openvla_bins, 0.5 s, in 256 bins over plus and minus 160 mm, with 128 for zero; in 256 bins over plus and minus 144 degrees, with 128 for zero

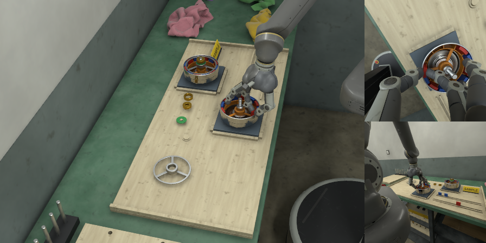R 249 -43 1629, -7 76 65, -71 -49 50, 2, tips 0 -15 175, 30 95 177, 0 11 177, -30 96 176. Camera 1174, -6 -74 -67

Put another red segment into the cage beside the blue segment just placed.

128 128 128 128 128 128 14 128 107 137 128 128 128 128 158 145 128 128 128
